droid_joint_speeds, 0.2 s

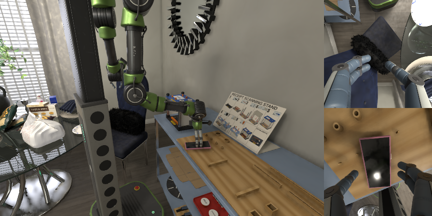R joints 24 -12 89 41 -67 89, 400 -290 60, 6 -6 -100, -60 -80 1, 89, tips 0 -54 146, 12 52 147, -12 52 147. L joints 59 12 95 -42 -109 -94, 248 638 254, 0 0 -100, -93 37 0, 32, tips 0 25 145, 12 -25 146, -12 -25 147. Torso joints 831. Base. Camera -256 -867 582, 53 77 -34, 82 -57 -2

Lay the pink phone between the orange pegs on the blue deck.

[-0.04, 0.04, -0.22, 0.01, 0.18, -0.10, 0.28, 0.000, 0.000, 0.000, 0.000, 0.000, 0.000, 0.000, 0.000, 0.000, 0.00, 0.00, 0.00, 0.00, 0.00, 0.00, 0.74, 0.000, 0.000, 0.000, 0.000, 0.000, 0.000, 0.000, 0.000, 0.000, 0.000, 0.000, 0.000, 0.00]
